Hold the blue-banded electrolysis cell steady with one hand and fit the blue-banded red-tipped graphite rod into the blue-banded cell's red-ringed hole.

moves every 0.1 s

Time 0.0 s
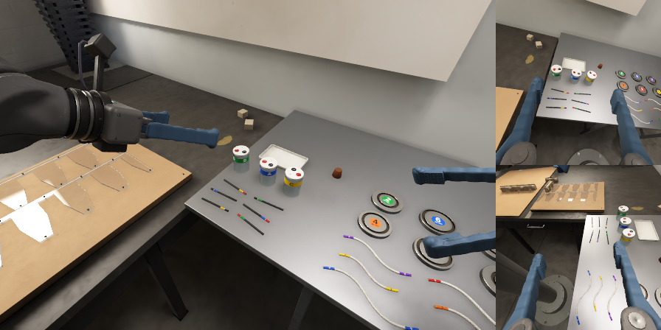C541 R563571308421552533537497593124e639592228 L472563350556552565578492439124e361560286

R500500500500500500460 L500500500500500500460
R499502501500500499460 L501503501500503502460
R497505503499501497460 L503508503501507505460
R494511507498503495500 L506515505502512508500
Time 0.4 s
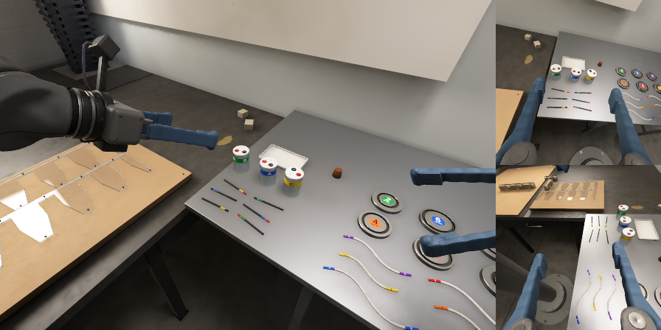C541 R563572309422554533538497593111e639592229 L473564351557553562576495435106e361560286

R491517511497504492460 L508521506502516511460
R487523515496505489460 L509525508502518513460
R483527518495506487460 L510527509502519514460
R481531521495507486460e504483533 L510529509503519514460
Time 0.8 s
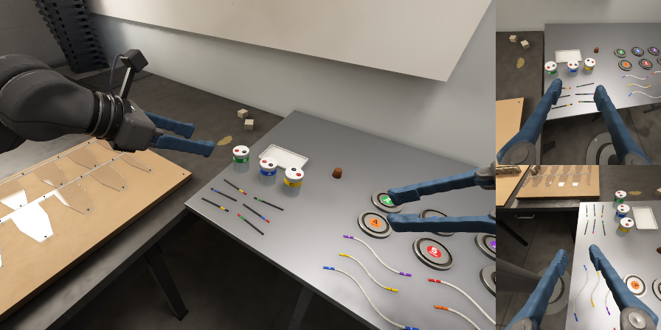C541 R558580314432565534543497590034e642586234 L476573353561561551560507421047e363562289

R479534523496507486481 L511530509503520513460
R477535525497507487500 L510531509503520513460
R475535525497507489500 L511532510502520514474
R475534525497507491500 L511533510502519514500
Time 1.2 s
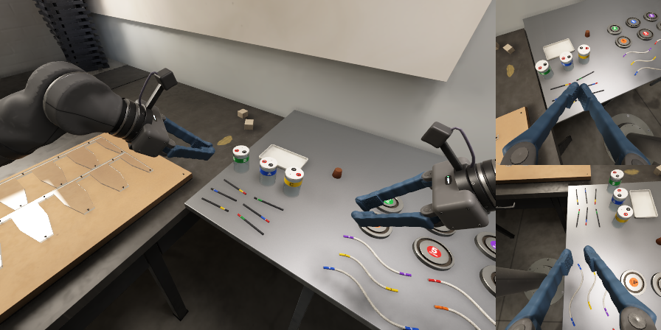C541 R552591321444574536548494588022e640584248 L479582356561568541541517410000e368564295

R475534525498507492500 L511534510503519514500
R474533525499506494500 L511535511503519514500
R473533524500506496500 L511536511503519514500
R473533525500506498500 L511536511503519514500
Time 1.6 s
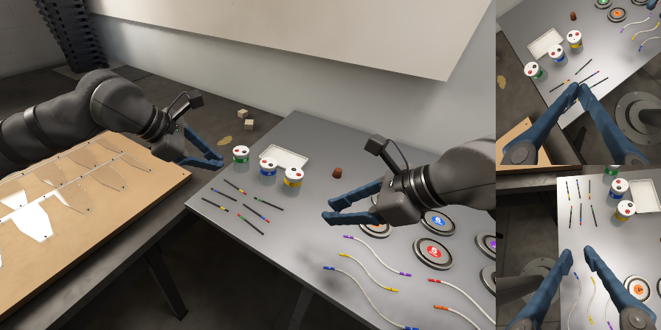C541 R542604331453580538555493583022e633589260 L483596360556578528513525404000e375566302

R473534524501506500500 L511537511503519514500
R473533524502505501500e473529513 L510538511503519514500
R472533524502504503500 L510539511503519514500
R472533524502504505500 L510539511503519514500
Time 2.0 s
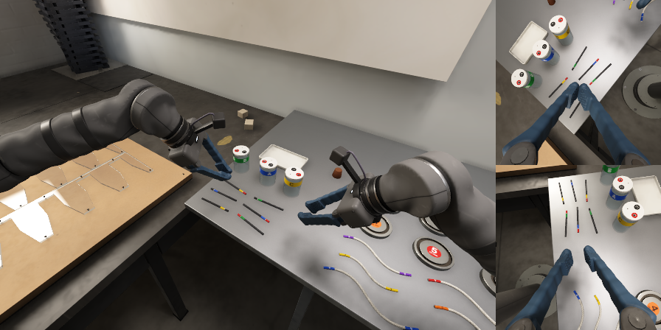C541 R533615339454578541559492580022e624598266 L487609364548585519487528405000e383566310

R472533524503505507500 L510539511503520514500
R473534523503505508500 L511540511502520514500
R472534523504505509500 L510540510502519514500
R474532522504504510500 L510541510503519514500
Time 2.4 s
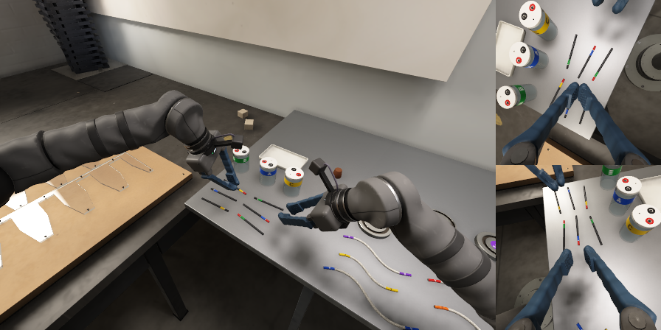C541 R523626347449573546564496577022e615608265 L491623368537592511461526412000e393566317

R476529520504503510500 L509541510503519514500
R481524517503503509500 L508538509503518513500
R485519513502502507500 L507534508503515512500
R490512508502502505500 L505524505502511509500
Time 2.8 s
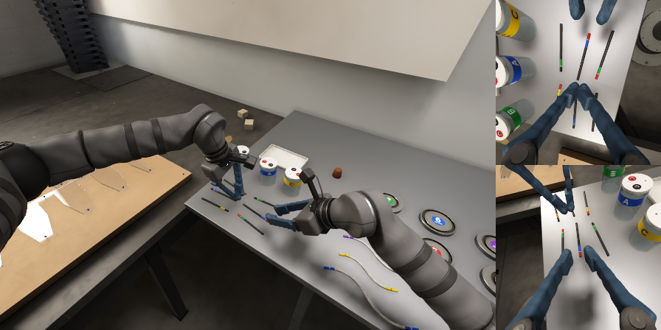C541 R517634353444566550566500575022e607617262 L493635371525597507440522423000e404567323

L503513503
hold
hold
hold
R499502501 L504505498
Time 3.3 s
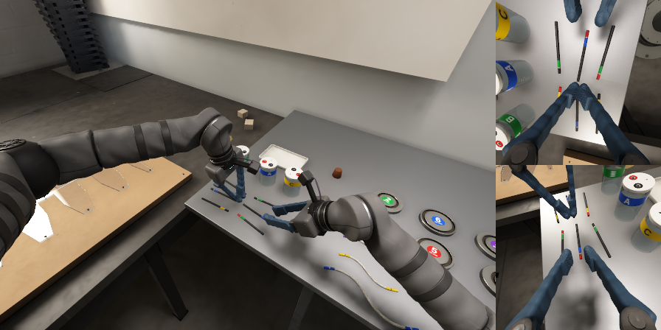C541 R516635354443565551567500575022e605618260 L494637371522597507437520425000e408567324

R498504503 L509509496
R496508504 L512513494
R495511505 L513514494
R494513506 L510514496
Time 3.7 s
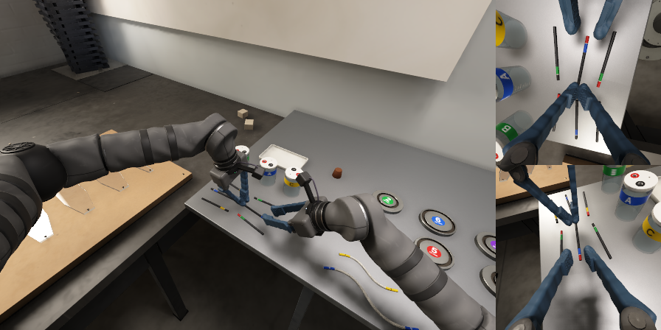C541 R515637355443565551567500575022e604619261 L497641370522597507437520425000e410569325

R494513506 L507513498
R494511505 L503511500
R496508504 L501509501500500499500
L499506502498500497500
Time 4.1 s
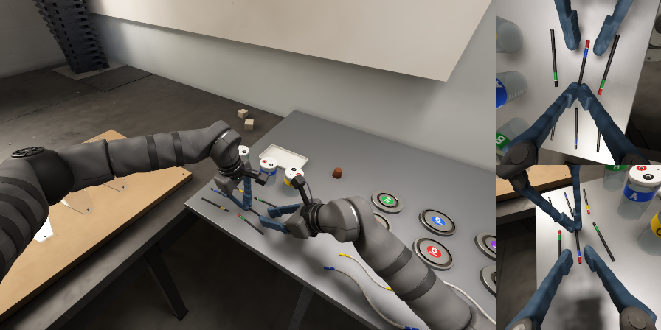C541 R513641357443565551567500575022e602620261 L499645369523597507437520425000e412571325

R499502501 L497505502496500495500
L496505503494500494500
L495505503494499494500
hold
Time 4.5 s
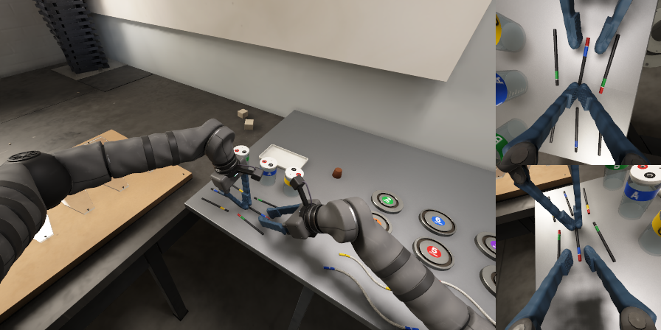C541 R513642357443565551567500574022e601621261 L499645370528596503438521425000e410572324

R500500501 L497506501498500497500
L498506500499500499500
hold
L499505499
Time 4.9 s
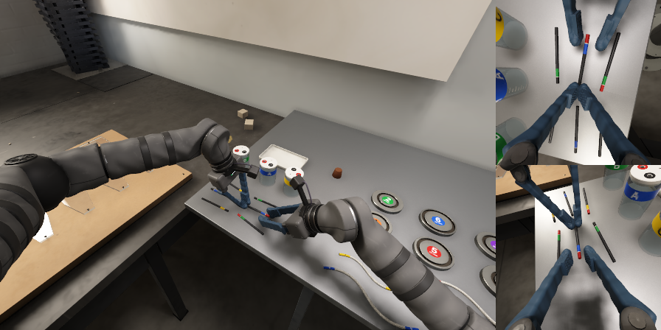C541 R513642357443565551567500574022e601621261 L498645371531595501439521424000e409573323

hold
R500500501499499499500
R500499502498498497500
R501498503497498497495
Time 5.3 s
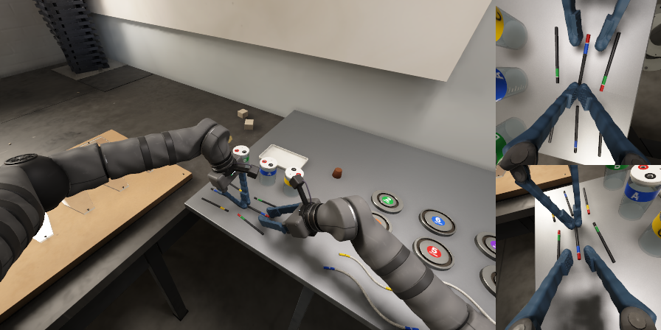C541 R513642357443566550566500575022e601620262 L498645371531595501439521424000e409573323

hold
hold
hold
hold
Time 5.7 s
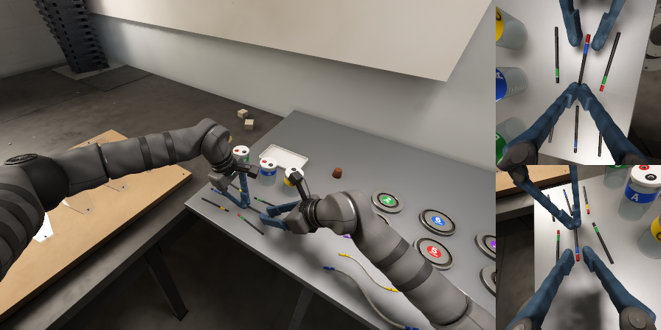C541 R513641358444568548565500576017e602619265 L498645371531595501439521424000e409573323

hold
R500500500500500500483
hold
hold
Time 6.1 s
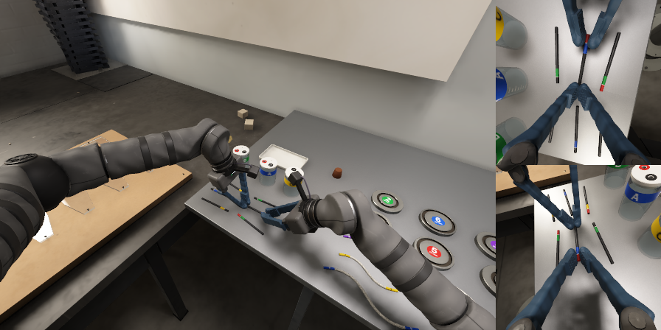C541 R513641358444568548565500576004e602619265 L498645371531595501439521424000e409573323

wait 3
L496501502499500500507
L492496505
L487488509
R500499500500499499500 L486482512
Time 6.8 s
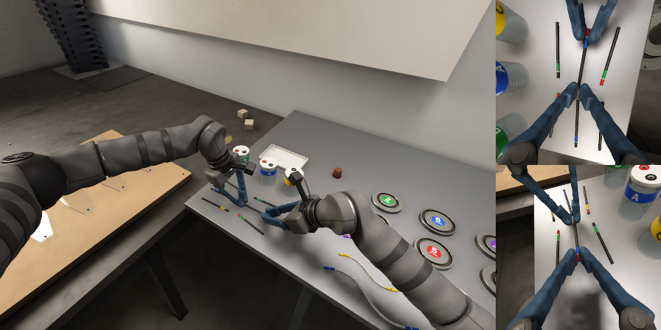C541 R513641358444568548565500576004e602619265 L495643372531595500439520423003e408572323

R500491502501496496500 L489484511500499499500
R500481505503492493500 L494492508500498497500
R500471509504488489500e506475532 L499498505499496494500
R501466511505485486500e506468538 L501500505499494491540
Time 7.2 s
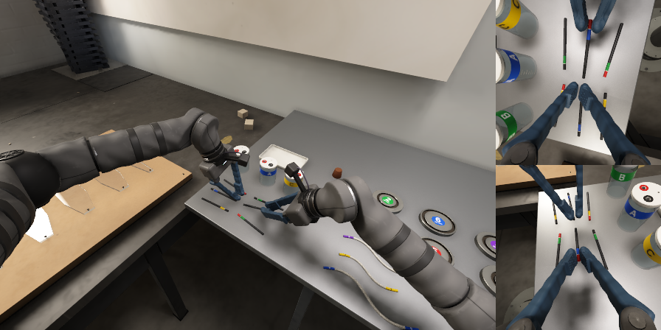C541 R513635359446571545557492581006e603614270 L493640375535594501442522422008e406571323

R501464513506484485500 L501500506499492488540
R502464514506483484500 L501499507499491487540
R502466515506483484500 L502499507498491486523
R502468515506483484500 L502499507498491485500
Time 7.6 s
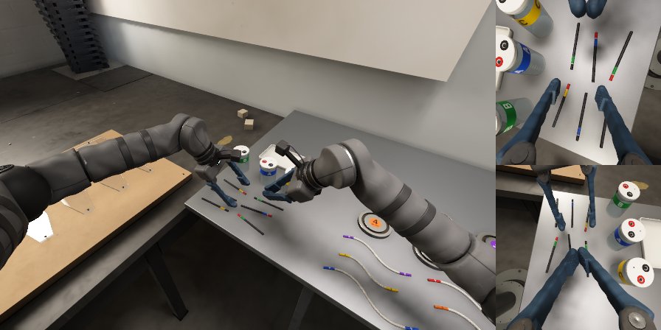C541 R514623364451577540537477590000e605601284 L494639377548587503454528416066e402576319

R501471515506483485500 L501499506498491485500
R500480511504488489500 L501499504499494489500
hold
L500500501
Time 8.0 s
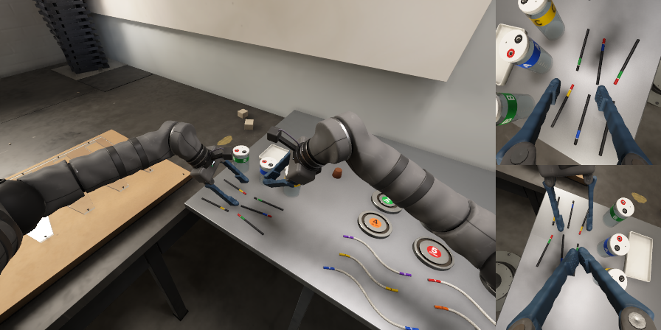C541 R514617368456581538522469592000e604590293 L494639379558581505463532413066e399580315

hold
hold
R502503497498502504522 L499495497501499505460
R505506493496503509500 L499490492501498510460
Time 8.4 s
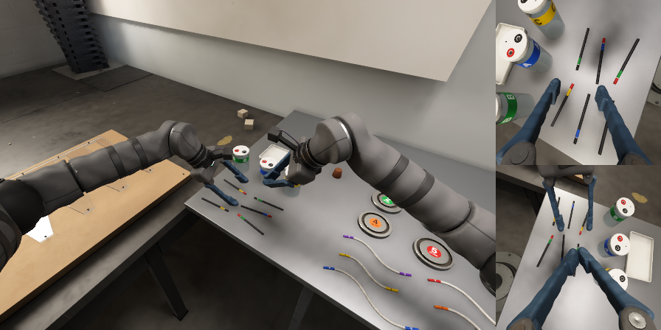C541 R514617367455581537524470593001e604590293 L494639378556583506463532413066e398580315

R510512487493505515500 L498484487502497515460
R513517483491506518500 L496483483502495518500
R513525482490507520500 L495486481502495521460
R511532483490507520500 L495493481502495521463
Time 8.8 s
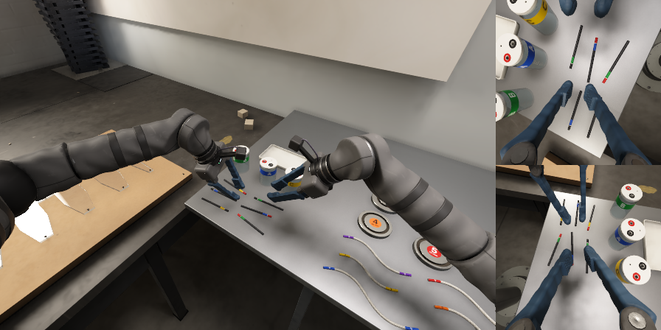C541 R518623362441574533535486593022e609599283 L493633373537592511462526411012e398572318

R505538487491507518500 L497504485501495520500
R500538492493506515500 L498513489501496516500
R498527496496504510500 L499513494501497511500
hold
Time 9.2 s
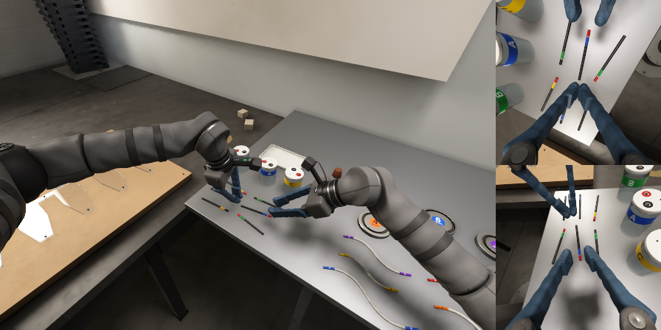C541 R518634359431565532542500591022e608610271 L492637369520597514462521410000e404567322

L500502499500500502500
hold
hold
hold
R498502500 L505505499
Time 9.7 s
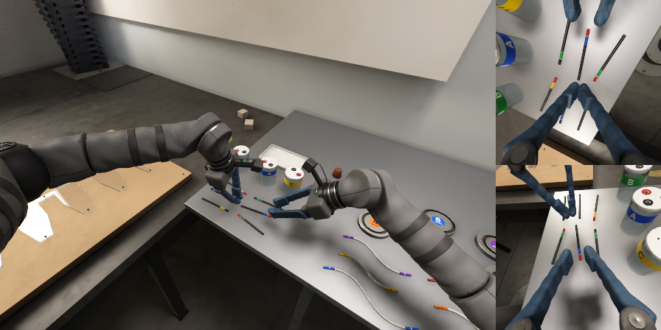C541 R518635359431565532542500591022e608611270 L492637369519597514461521410000e405567323

R497505501 L511510498
R495509502 L515515497
R494512503e491507500 L515516498
R493513503 L511515499
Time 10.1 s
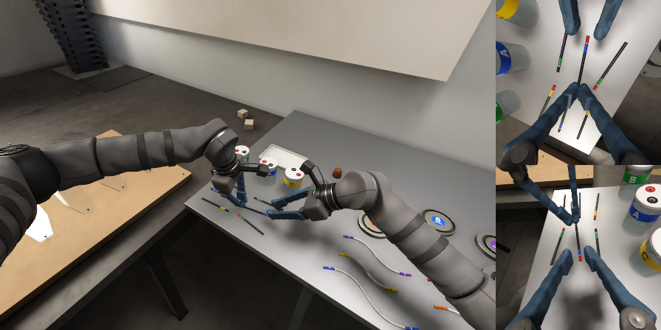C541 R517637359431565532542500591022e607612270 L495640368519597514461521410000e408569324

R493513503 L507513500
R495511503500500500500 L503511501
R496509502 L501510500500500499500
L499507501499500497500
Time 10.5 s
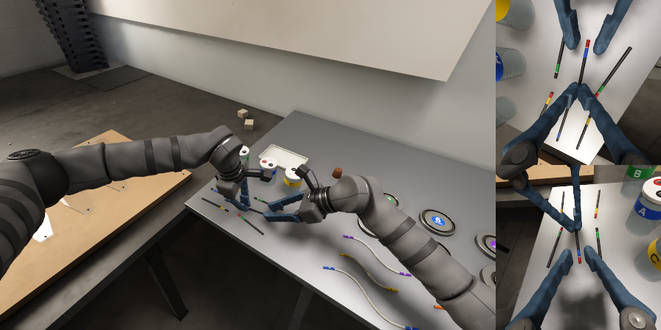C541 R515641360431565532542500591022e604614270 L498645369520597514461521410000e410571324

L497505501497500494500
R499501501 L495505501496500492500
L494505502496500492500
hold
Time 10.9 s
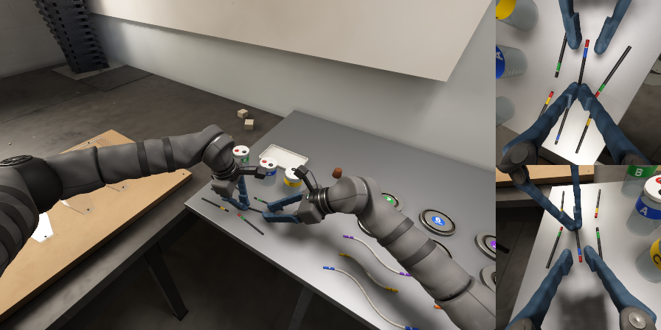C541 R515642361431565532542500591022e604614270 L497645369527596511463521410000e407574322

L496506501498499497500
R501500500 L498506500
hold
hold
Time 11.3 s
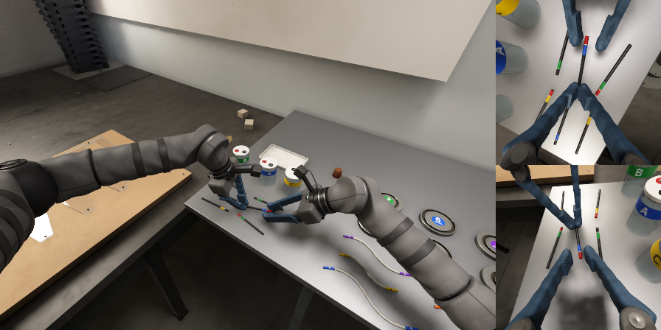C541 R515642361431565532542500591022e604614270 L496645369530595510464521409000e405574321

hold
R500500502499498499500
R500500504499497498495
R499500504499497498500
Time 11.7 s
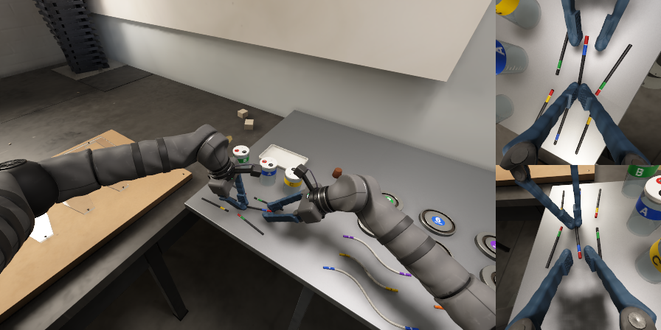C541 R515642361431566530541500591022e604613272 L496645369530595510464521409000e405574321

R499500502
hold
hold
R500500501500500500483
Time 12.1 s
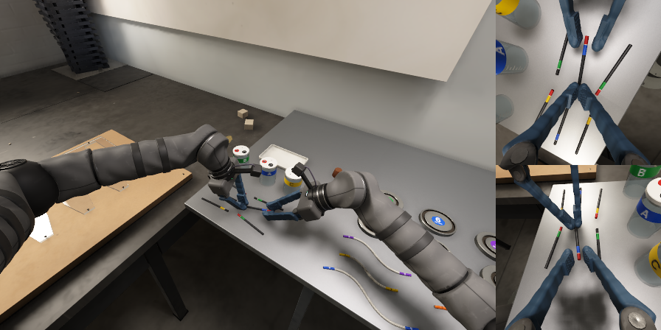C541 R514642361431567529539500592017e603612273 L496645369530595510464521409000e405574321

hold
hold
hold
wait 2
L495501501499500501507
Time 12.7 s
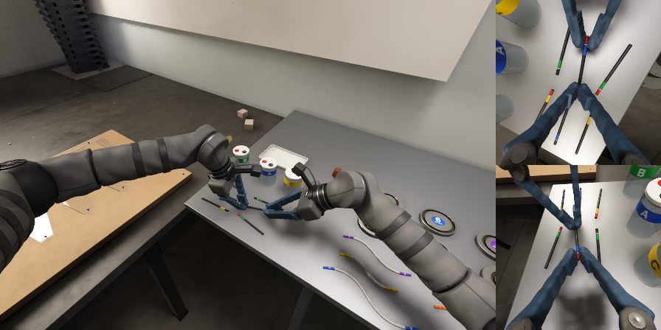C541 R514642362431567529539500592004e603612273 L496645369530595510464521409000e405574321

L491496503
L485489505
R501499500500499499500 L482482507500500499500
R501491502502496497500 L486484507500499498500
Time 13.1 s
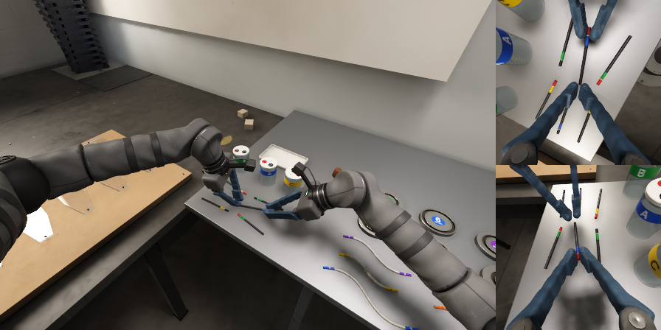C541 R515641362431567529539500592004e603612273 L492641371530595510464521409003e403572321

R501480505505492494500 L492492505500498496500
R500469508507488490500 L499498504500497494500
R500463510509485487500 L501500505500496491540
R500462512510484486500 L501500506500494488540
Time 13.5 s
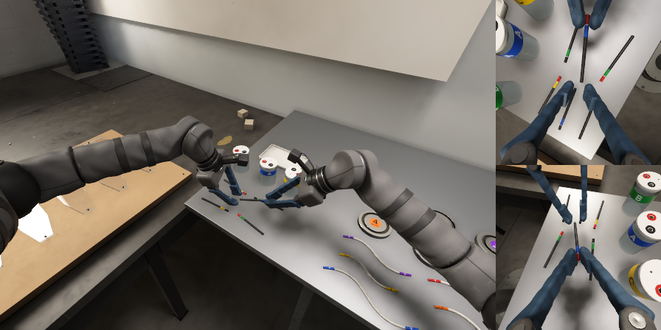C541 R515633364435571526527490596004e605604281 L491640373535593510468522408019e399573319

R501463514510483485500 L501500506500493486540
R501465514510483485500e496462533 L501499506500493486523
R501466515510483485500 L501499507500493485500
R501469515510483486500 L502498507499493485500
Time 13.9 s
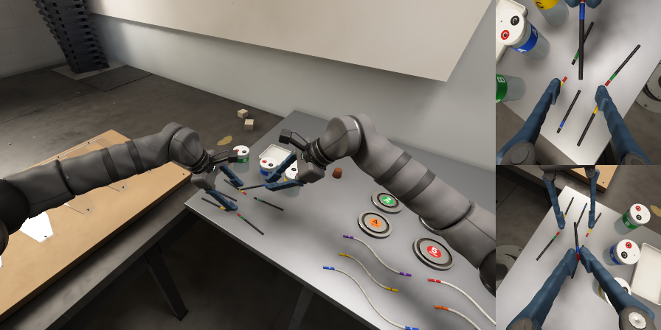C541 R515619369444580523502474596004e604591292 L491639375550585514481526405066e395578314

R501471516510483486500 L501499507499492485500
R500473516511483486500 L502498507500492485500
R500475516511483485500 L502499506500493485500
R501477517511483485500 L502498505500493485500
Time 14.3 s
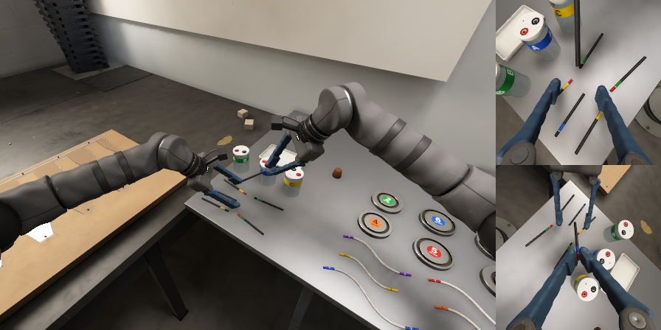C541 R515610375454586523477463590004e602578301 L492639377563576518494528404066e391584309

R501479517510483485500 L502498506499493485500
R501481518511483485500 L502497506499493485500
R501482517511484485500 L502497506499493485500
R501484517511484485500 L502497506500493485500
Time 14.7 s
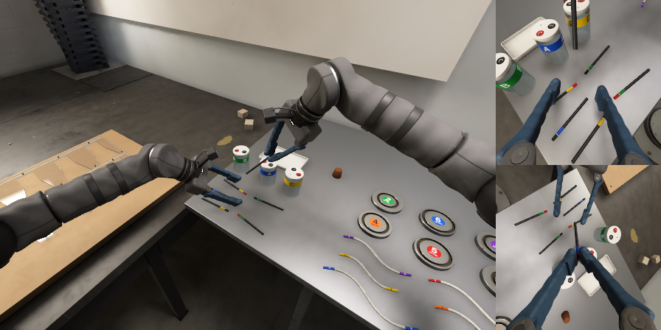C541 R516604381465590526453459578004e598566307 L493638379573564522506526404066e389590304

R502485517511484485500 L503497506500492485500
R501487518510483485500 L503497507499492484500
R501489518510483486500 L504496507498493484500
R501490517510483486500 L504496507498493485500
